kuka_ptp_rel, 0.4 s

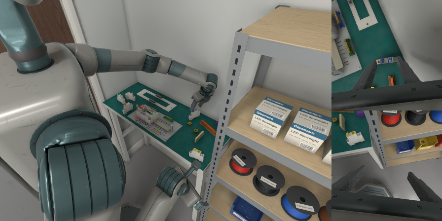R joints -18 9 -17 143 0 -95 20, 372 -162 133, 46 12 -88, 3 -99 -12, 128. L joints 68 22 -93 58 -118 86 -44, 710 290 98, -3 37 -93, 100 7 0, 60. Torso joints 901. Base. Camera 122 -442 883, 34 67 -66, 87 -49 -5

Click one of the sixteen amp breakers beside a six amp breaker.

L: PTP_REL {A1 -1.59, A2 -1.44, A3 -0.41, A4 -3.52, A5 -0.49, A6 -2.37, A7 -0.99}
